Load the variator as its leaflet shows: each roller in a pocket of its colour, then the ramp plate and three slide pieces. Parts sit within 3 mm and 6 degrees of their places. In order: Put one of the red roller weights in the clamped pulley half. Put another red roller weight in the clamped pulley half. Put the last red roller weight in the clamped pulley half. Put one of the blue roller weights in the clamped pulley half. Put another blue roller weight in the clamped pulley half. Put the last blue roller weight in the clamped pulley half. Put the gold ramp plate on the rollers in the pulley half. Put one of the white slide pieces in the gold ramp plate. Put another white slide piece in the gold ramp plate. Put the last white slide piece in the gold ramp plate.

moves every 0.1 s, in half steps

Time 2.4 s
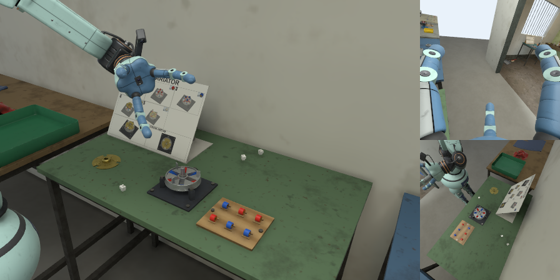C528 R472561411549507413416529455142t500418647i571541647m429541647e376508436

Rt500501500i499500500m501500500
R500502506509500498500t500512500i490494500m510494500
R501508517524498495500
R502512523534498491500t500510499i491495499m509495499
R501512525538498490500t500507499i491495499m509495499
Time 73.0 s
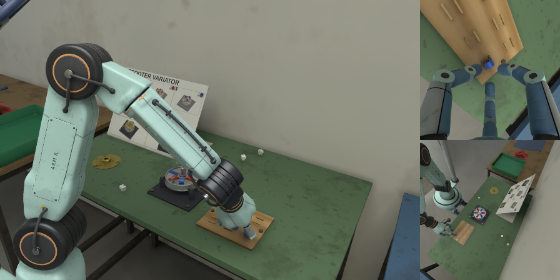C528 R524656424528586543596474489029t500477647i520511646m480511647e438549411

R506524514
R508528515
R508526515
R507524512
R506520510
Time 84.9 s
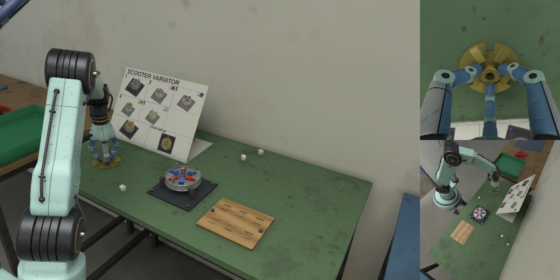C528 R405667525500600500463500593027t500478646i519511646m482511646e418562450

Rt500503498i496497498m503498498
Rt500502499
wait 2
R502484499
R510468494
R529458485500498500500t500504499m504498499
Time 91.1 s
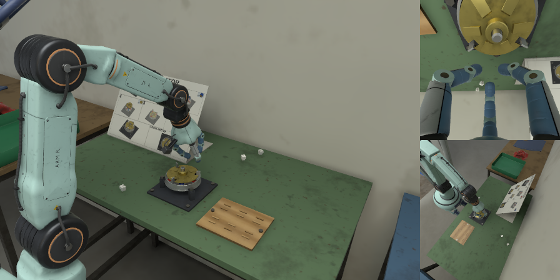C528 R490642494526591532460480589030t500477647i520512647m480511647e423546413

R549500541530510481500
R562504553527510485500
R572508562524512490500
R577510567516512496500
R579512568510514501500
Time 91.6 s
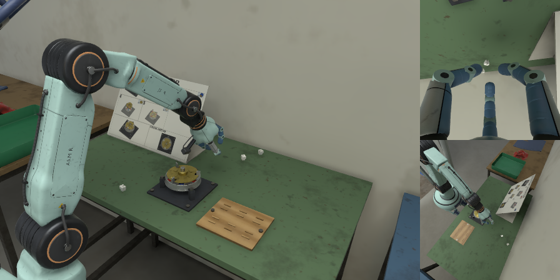C528 R508644510538581545467466588030t500477647i520512647m480511647e431550423

R579516568507514504500
R577518565505512505500
R579520566503512505500
R577522565500514506500
R579526568495516509500
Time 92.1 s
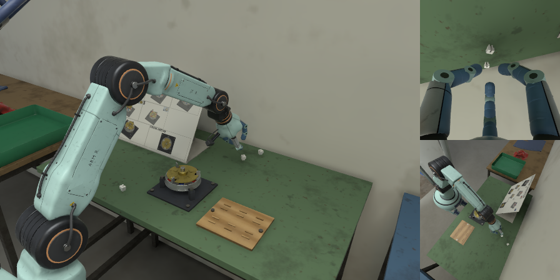C528 R529649528539582542481463591030t500477647i520512647m480511647e448563440

R577528565489516509500
R573530564483516508500
R569532559482516505500
R555530547485514500500
R544524535490512497500
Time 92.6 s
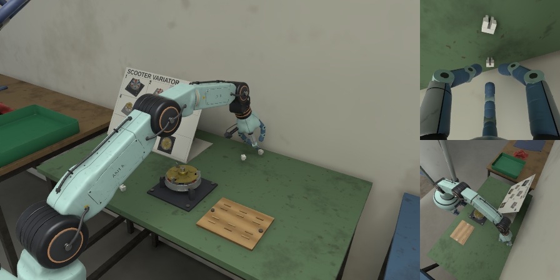C528 R547657542538589523496476597030t500477647i520512647m480511647e466593460

R524512519
R509504507499502498500
hold
hold
hold
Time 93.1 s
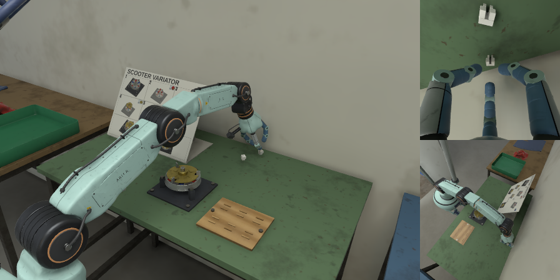C528 R549658544540589521498478597030t500477647i520512647m480511647e468602463

hold
R505510504
R512522508500498500500
R516528509500496500500
R514526508
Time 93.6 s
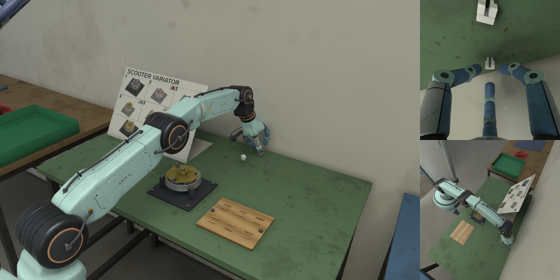C528 R551663545539589522496478597030t500477647i520512647m480511647e470608464

R512522508
R509518505
R507514504
R503508503
hold
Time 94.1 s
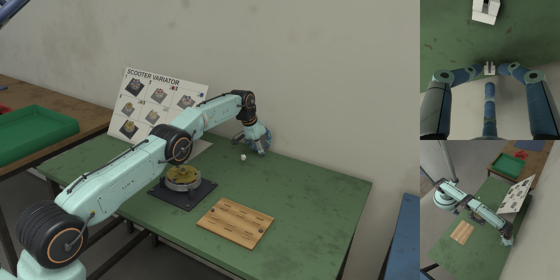C528 R553666546539589522496478597030t500477647i520512647m480511647e473618466

hold
Rt500505500i495497500m505497500
hold
Rt500505500i495497500m505497500
Rt500505500i495497500m505497500
Rt500502500i497498499m503499499
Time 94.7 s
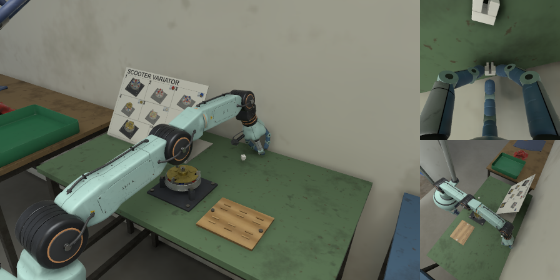C528 R553666546539589522496478597019t500483647i516509647m485508647e473618466

Rt500503498i495497497m504498497
hold
Rt500505498i495496498m504498499
hold
Ri497495499
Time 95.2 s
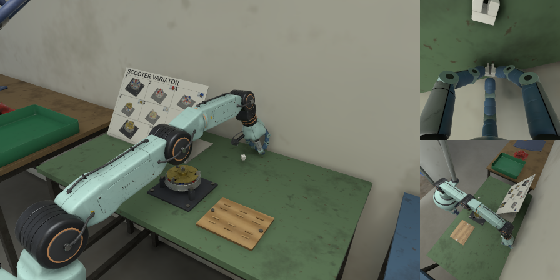C528 R553666546539589522496478597013t500484646i513510647m490506645e473618466

hold
R500498500500498500500
R497484497i496494497
R492468492500498500500
R479464479500496500500
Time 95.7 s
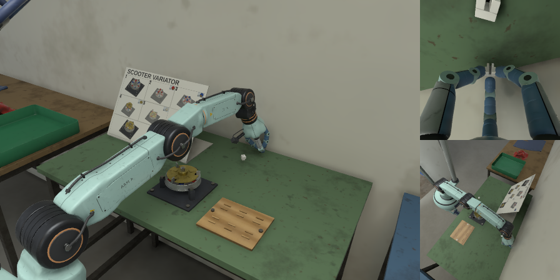C528 R552663546539589523495478597012t500484646i513509647m491505645e472613465

R465468469500494500500
R457468461499492502500
R444468449499490502500
R431466437499488502500
R420464430498488501500i497494498
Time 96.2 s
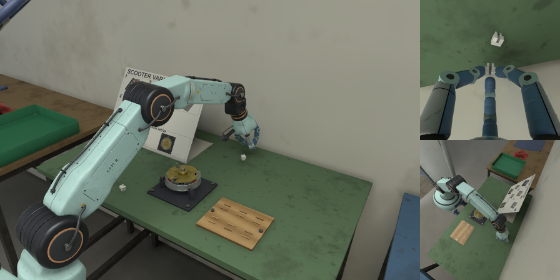C528 R539654534537589527486477596012t500484647i513509647m491505645e460579453

R421470428498488501500
R422474430497486503500
R421474428497486503500
R420476430498488501500
R420478430498488501500
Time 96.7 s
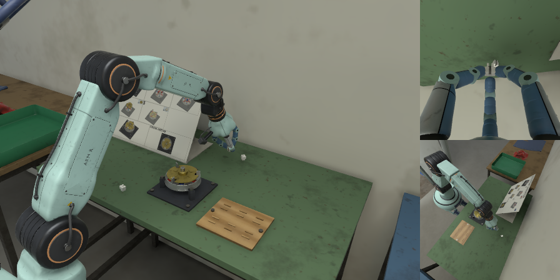C528 R518646514534589530475477594012t500484647i514509647m491505645e442558435

R420480430497486503500
R419482427497486503500
R421484428499486502500
R420486430499486502500
R420490430498488501500
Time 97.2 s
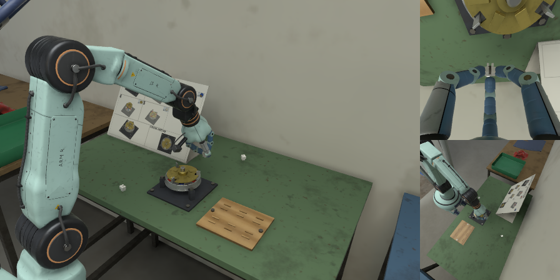C528 R496641495530589535463477590012t500484647i514509647m491505645e425547415

R419496427498488501500
R423504433498488501500
R429512436498488501500
R443520451499490502500
R460524466499492502500
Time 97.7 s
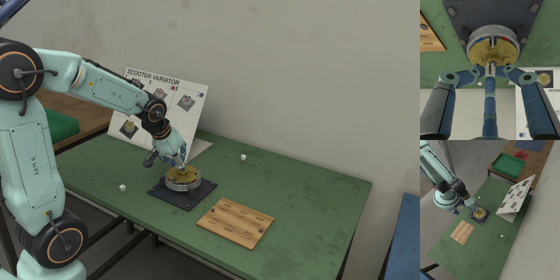C528 R476642477527589538454477586012t500484647i514509647m491505645e409544397

R480516484
R493506494498498501500
hold
hold
R502506501499494502500
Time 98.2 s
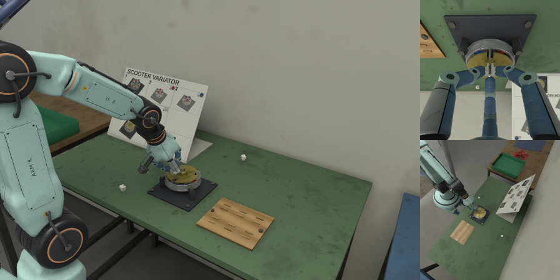C528 R474644475525589537452478585012t500484647i514509647m491505645e407544395

R502510501497490503500
R502510501
R502510501500498500500
R500510500
R500510500
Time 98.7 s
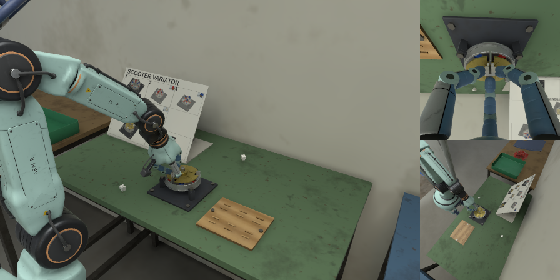C528 R474647475522590538448478583012t500484647i514509647m491505645e409544398

R500510500
R500510500
R500512500
R500512500
R500512500
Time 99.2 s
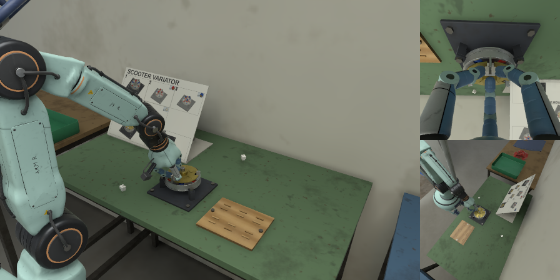C528 R474650475522590538448478583012t500484647i514509647m491505645e410544399

R500510500
hold
hold
hold
Rt500502499i498497499
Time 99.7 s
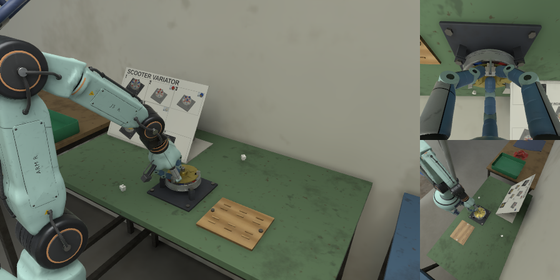C528 R474651475522590538448478583012t500484646i514509647m491505645e411544400

Rt500501500i499500500
Rt500498500i502501500m498501500
Rt500495500i504501500m496502500
Ri504501500
Rm497502500
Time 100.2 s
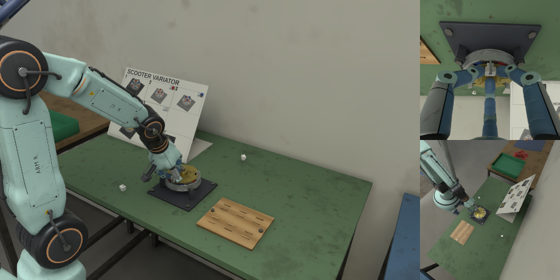C528 R474651475522590538448478583017t500482646i515511647m489507645e411544400

Rt500496501i503501500
Ri504501500
Rt500496501
hold
Rt500497501
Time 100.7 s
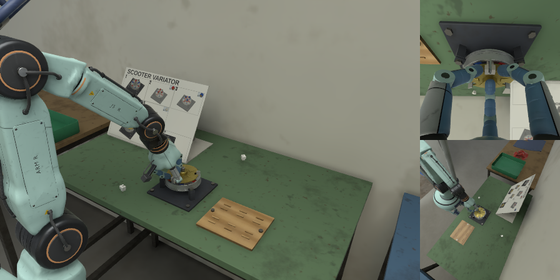C528 R474651475522590538448478583022t500478646i518512646m487508645e411544400

Rt500498501i503500501
Ri502499501m495502502
R500500500t500503499i497497499m499500500
hold
hold
